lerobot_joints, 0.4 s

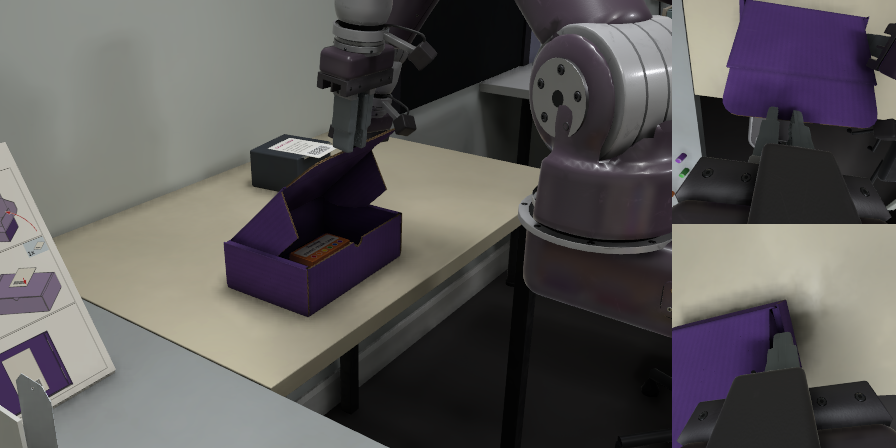R joints -4 63 -5 87 17 24 -10, 584 -126 102, 20 14 -97, 0 -99 -14, 0. L joints -25 42 -13 109 -6 35 29, 470 9 229, 12 0 -99, -1 -100 -1, 16. Torso joints 748. Base. Camera -154 782 543, 59 -70 -40, -77 -64 -1
{"right_j1.pos": -3.9, "right_j2.pos": 62.9, "right_j3.pos": -5.3, "right_j4.pos": 86.9, "right_j5.pos": 17.1, "right_j6.pos": 24.4, "right_j7.pos": -9.9, "right_grip.pos": 0, "left_j1.pos": -25.3, "left_j2.pos": 42.0, "left_j3.pos": -12.8, "left_j4.pos": 109.0, "left_j5.pos": -5.7, "left_j6.pos": 35.4, "left_j7.pos": 29.2, "left_grip.pos": 17, "t1.pos": 748.3, "forward.pos": 0.0, "left.pos": 0.0, "turn_left.pos": 0.0}

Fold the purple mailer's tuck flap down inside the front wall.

{"right_j1.pos": -3.3, "right_j2.pos": 67.0, "right_j3.pos": -5.9, "right_j4.pos": 81.5, "right_j5.pos": 17.3, "right_j6.pos": 26.8, "right_j7.pos": -13.4, "right_grip.pos": 0, "left_j1.pos": -25.8, "left_j2.pos": 42.1, "left_j3.pos": -13.1, "left_j4.pos": 108.0, "left_j5.pos": -5.7, "left_j6.pos": 36.8, "left_j7.pos": 30.3, "left_grip.pos": 17, "t1.pos": 748.2, "forward.pos": 0.0, "left.pos": 0.0, "turn_left.pos": 0.0}
